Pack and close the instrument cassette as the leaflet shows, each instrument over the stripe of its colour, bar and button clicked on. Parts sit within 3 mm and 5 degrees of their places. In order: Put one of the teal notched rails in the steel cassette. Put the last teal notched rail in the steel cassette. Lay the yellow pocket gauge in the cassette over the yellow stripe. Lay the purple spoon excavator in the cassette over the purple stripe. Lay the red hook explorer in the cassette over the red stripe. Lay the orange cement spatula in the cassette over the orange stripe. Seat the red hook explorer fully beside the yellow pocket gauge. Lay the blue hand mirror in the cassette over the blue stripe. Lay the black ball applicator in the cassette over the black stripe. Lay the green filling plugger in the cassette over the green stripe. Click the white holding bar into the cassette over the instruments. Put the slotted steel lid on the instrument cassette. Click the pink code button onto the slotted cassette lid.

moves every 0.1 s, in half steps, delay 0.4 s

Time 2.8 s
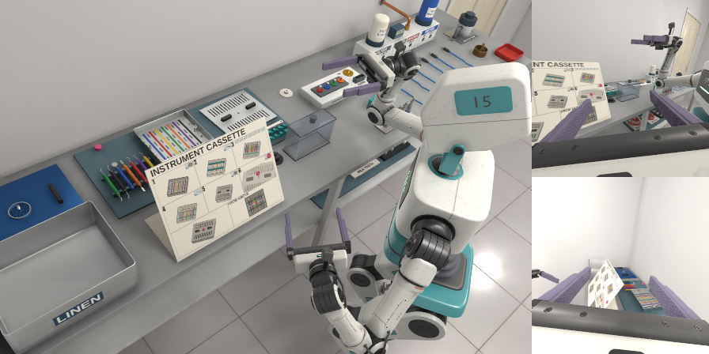C547 R573710548408507462462501593128e637776599 L560755453494507600597478507128e606813388

hold
R500496500 L500496500
R500484500e500484500 L500484500e500484500
R500470500e502470499 L500470500e501470502
R500458500e500460500 L500458500e500460500
R500450500e496450502 L500450500e494454496
R500450500e496450502 L500450500e494454496
R500458500e500458500 L500458500e499458498
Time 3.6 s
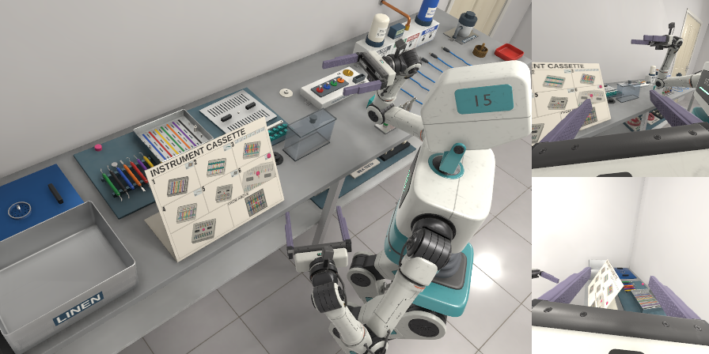C547 R572709548408507462462501593128e637775599 L560754453494507600597478507128e606811388

R500462500e502462499 L500462500e503462501
R500460500e500460500 L500460500e500460500
R500462500e500462500 L500460500e500460500
R500462500e502462499 L500462500e501462502
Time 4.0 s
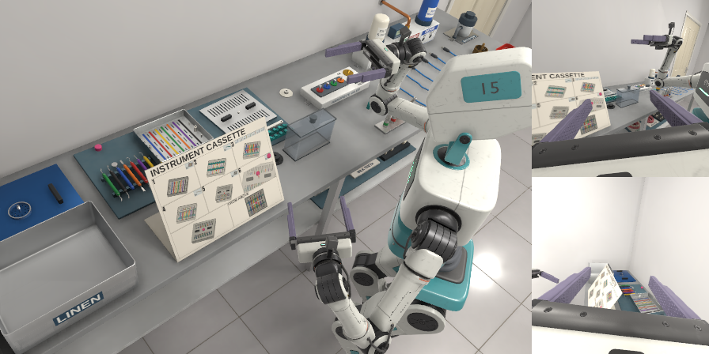C547 R573698548408507462462501593128e636764599 L560743453494507600597478507128e605801388

R500462500e502462499 L500462500e503462501
R500462500e500462500 L500462500e503460501
R500468500e504468498 L500468500e506464504
R500480500e506480498 L500480500e509476505
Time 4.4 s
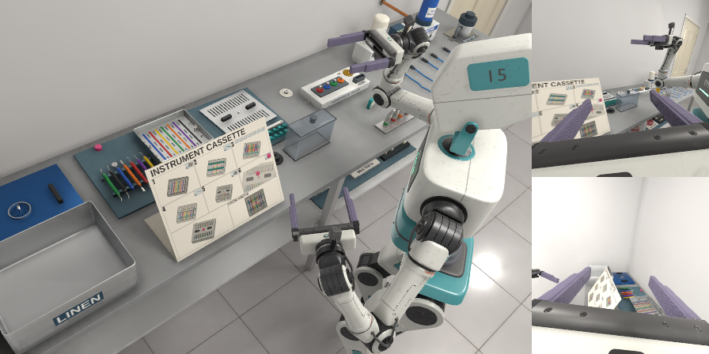C547 R572690548408507462462501593128e636755599 L560734453494507600597478507128e605793387

hold
hold
hold
hold
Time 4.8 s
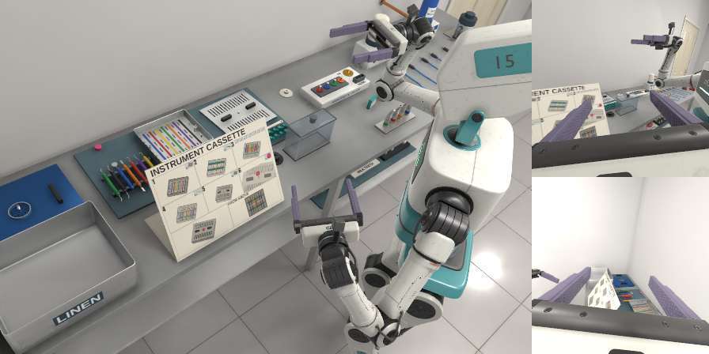C547 R572681548408507462462501593128e637747599 L560725453494507600597478507128e606784388

hold
Re510494509
Re540484531
Re564472546
R503498501e571466548
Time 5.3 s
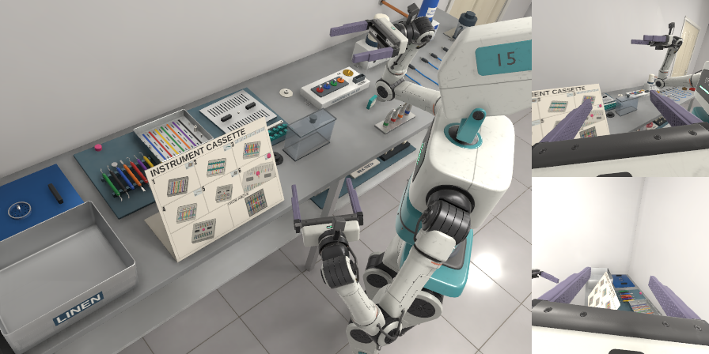C547 R572681548408507462462501593128e637747599 L560725453494507600597478507128e606783388

Re574462544
Re573460538
Re570458531
Re567452523
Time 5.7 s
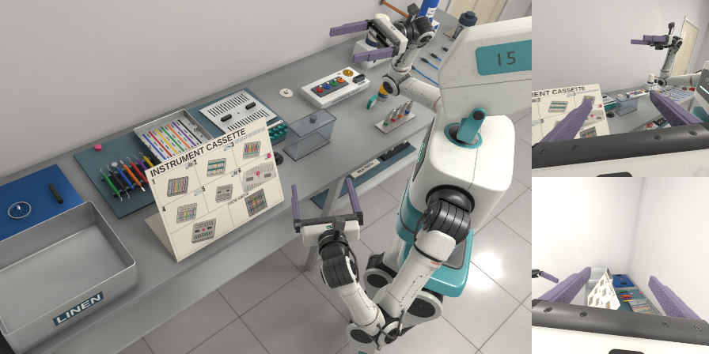C547 R572681548408507463463501593128e645743605 L560725453494507600597478507128e606783388

Re563456519
Re556458513
Re550460509
Re546458506
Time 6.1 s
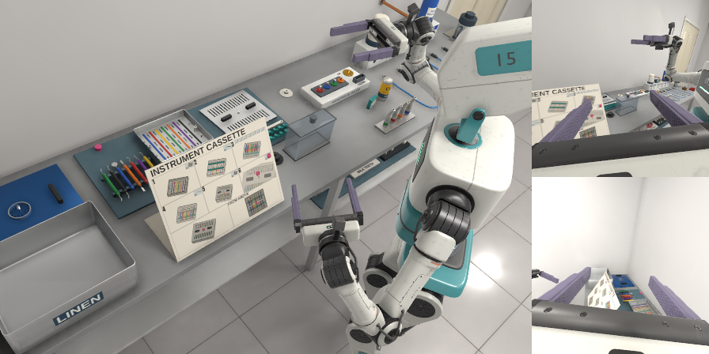C547 R572680548408507462462501593128e661734613 L560725453494507600597478507128e606783388

Re540462502 Le502498499
Re535468500
Re528474499
Re525474498
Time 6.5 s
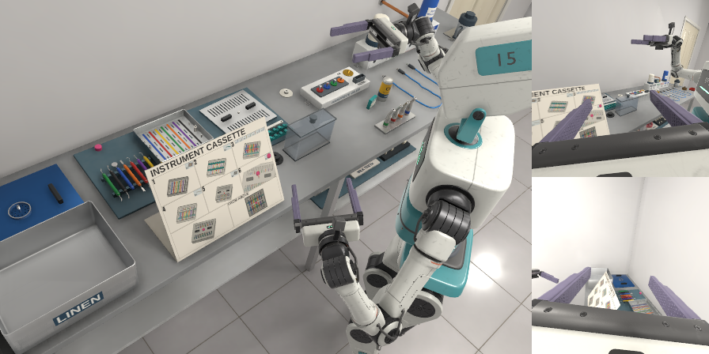C547 R573680547408507462462501593128e673724616 L560725453494507600597478507128e606783388

R499500503
hold
hold
hold
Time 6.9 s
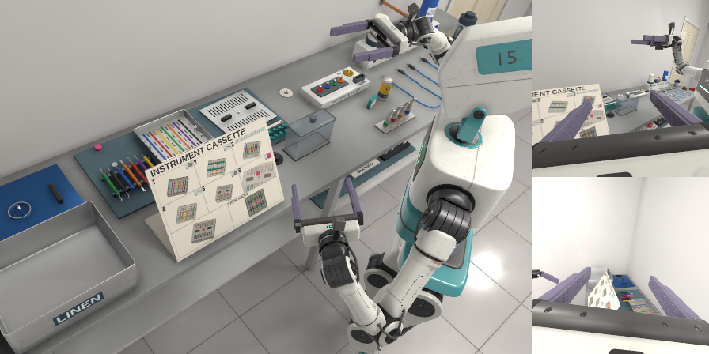C547 R573681547408507462462501593128e681717616 L560725453494507600597478507128e607783388

hold
B500500503
B500500512
B500500523
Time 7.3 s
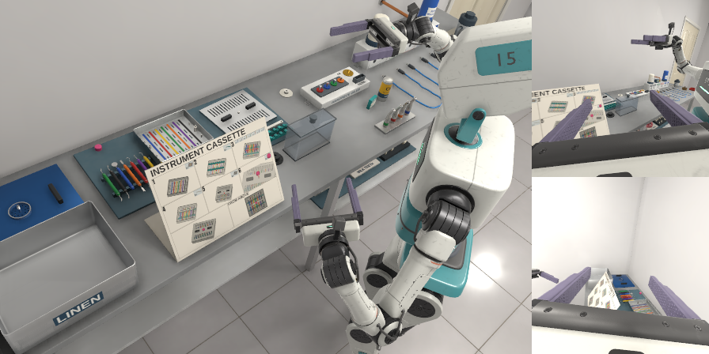C547 R572681548408507462462501593128e683715616 L560725453494507600597478507128e606783388

R498500496 B500500534
L501500497 B500500545
B500500554
B500500562
B500500568
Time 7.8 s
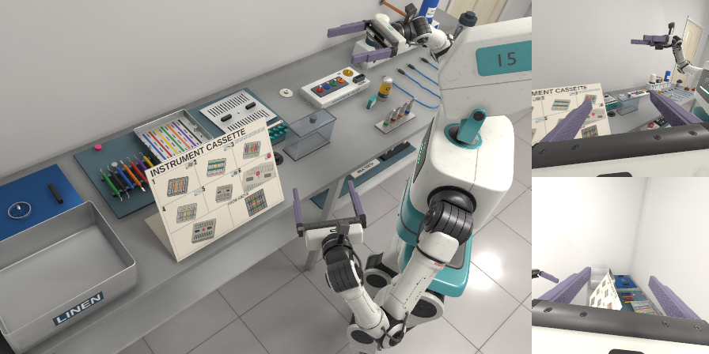C547 R570681544409507459459501591128e678715616 L561725450490507599597478511128e610783386

L500500498 B500500573
R500498498 B500500575
B500500576
R500500500 B500500576
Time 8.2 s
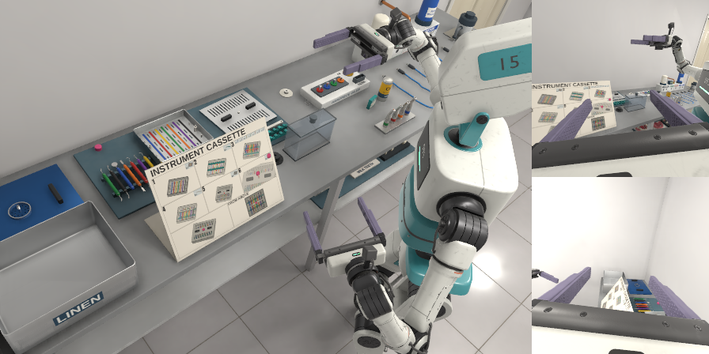C547 R561681527417507445445501583128e655715616 L567725432475507596594478526128e625783378

B500500574
B500500569
B500500563
L500500502 B500500556
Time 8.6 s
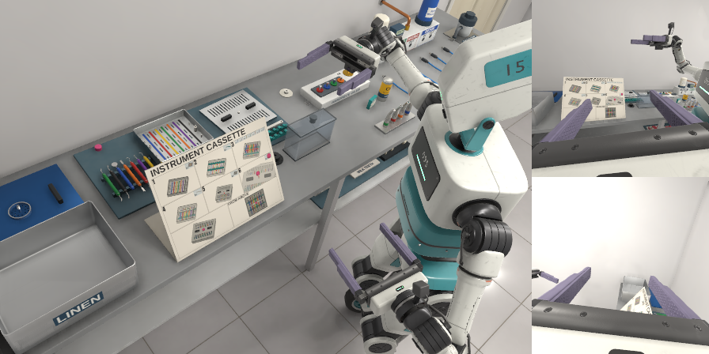C547 R553680504430507429429501570128e623715609 L578725413456507589587478545128e649783370

B500500547
R501500502 B500500537
B500500526
L497500501 B500500515
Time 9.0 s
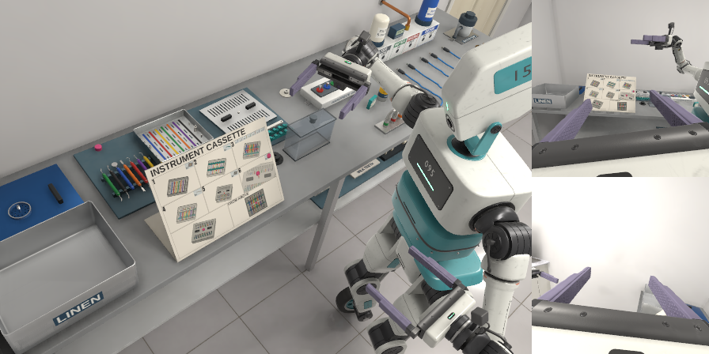C547 R550680478447507415415501553128e596715596 L595725394437507577575478563128e673783369

R499500504 B501500505
B507500500
B515500499
B524500499
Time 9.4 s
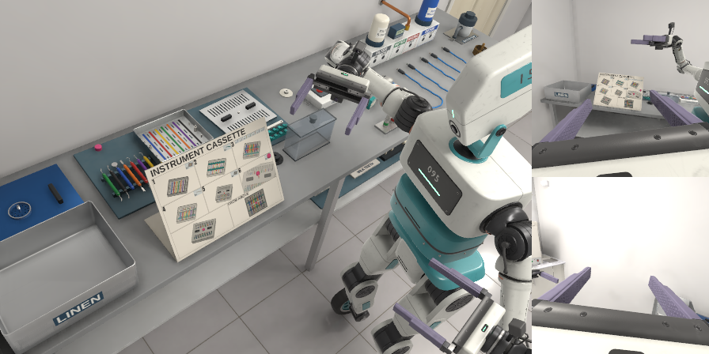C547 R551680461460507409409501540128e583715587 L608725385427507568565478573128e686783370

B533500499
B541500500
B548500500
B554500500
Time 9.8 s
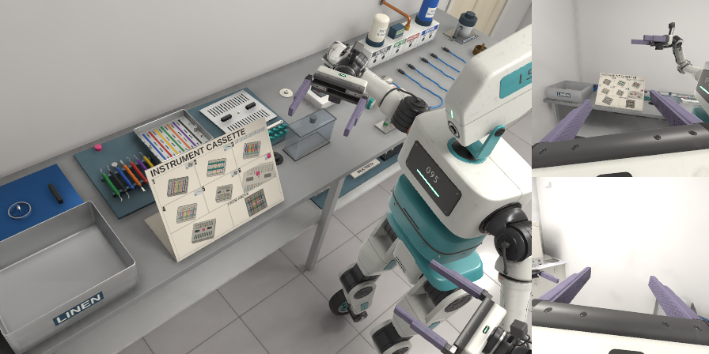C547 R549680460460507408408500540128e580715585 L606725383426507567564478573128e684783369

B559500500
B563500500
B565500499
B567500499
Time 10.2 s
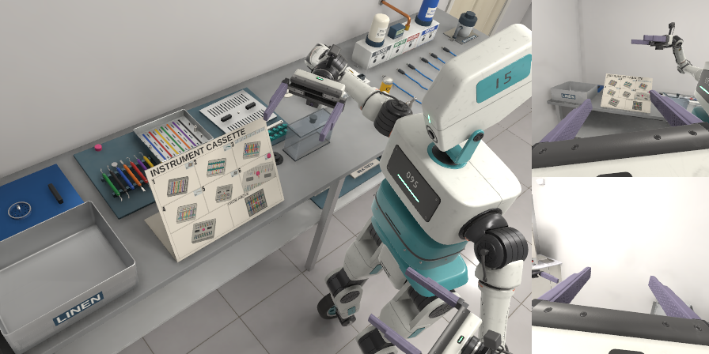C547 R535680454460507409408500540128e564715579 L592725378426507567564478573128e668783362

B568500499
B568500500
B566500500
B563500499
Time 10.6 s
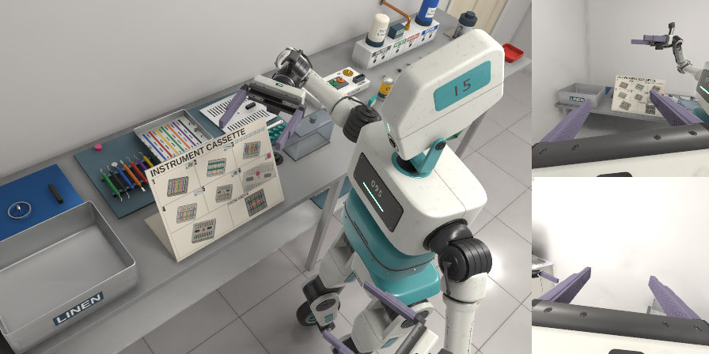C547 R507680443460507409408501540128e538715568 L564725366426507567565478573128e642783352

B559500499
B554500500
B548500500
B541500499
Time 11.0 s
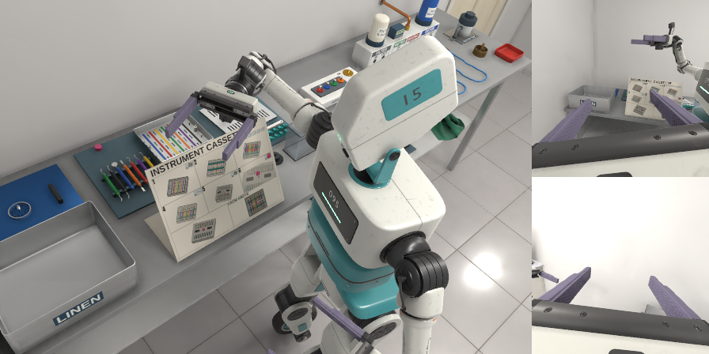C547 R482681433460507409408501540128e511715557 L539725356426507567565478573128e614783340

B533500499
B525500500
B517500500
B508500500
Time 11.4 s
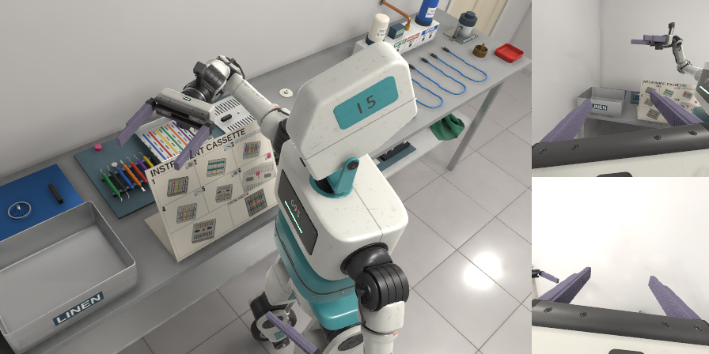C547 R456681422460507409408501540128e488715548 L513725346427507568565478573128e591783331

B502500495
R504498501 B499500483
B499500468
R499500502 L497500503 B500500454
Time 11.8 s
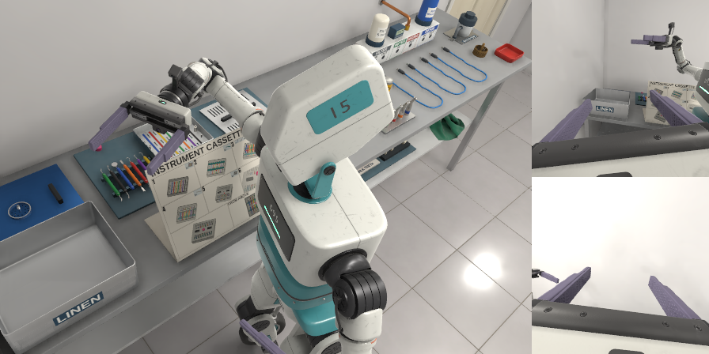C547 R445681418460507409408501540128e477715543 L501725341427507568565478573128e580783326

R499500504500502500500 B501500442
B501500434
B500500431
B500500431
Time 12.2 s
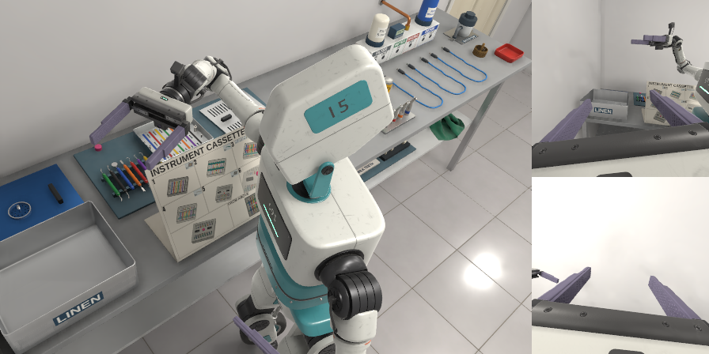C547 R445680424455507411411501545128e483715548 L497725344430507571569478569128e575783325

L500500500 B500500434
B500500440
B500500451
B500500464
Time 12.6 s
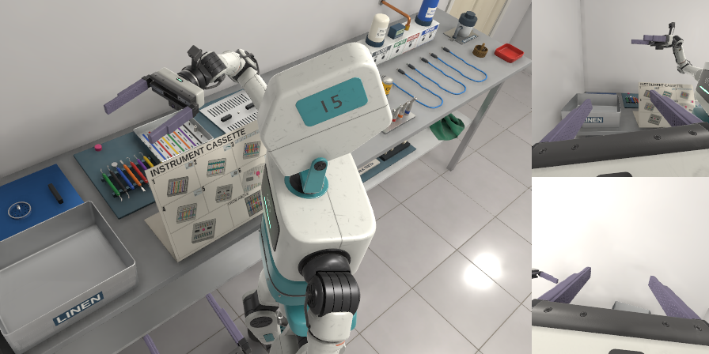C547 R444680444440507420420500560128e506715561 L482725357443507582579478557128e553783325

L502500498 B500500478
hold
R498500496 L502500498
L500500498
